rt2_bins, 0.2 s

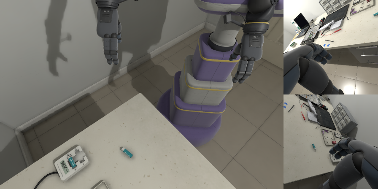R 305 -451 1032, 0 0 -100, 100 0 0, 83, tips 17 -11 104, 26 92 107, 7 92 107. L 284 -42 962, 0 0 -100, -100 0 0, 83, tips 17 11 104, 26 -92 107, 7 -92 107. Camera 700 -318 1360, -56 -7 -82, -11 99 -2

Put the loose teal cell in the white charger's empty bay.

0 128 128 128 128 128 128 0 128 129 128 128 127 128 128 127 128 128 128 128 128 128 128 0 128 128 128 128 128 128 128 128 128
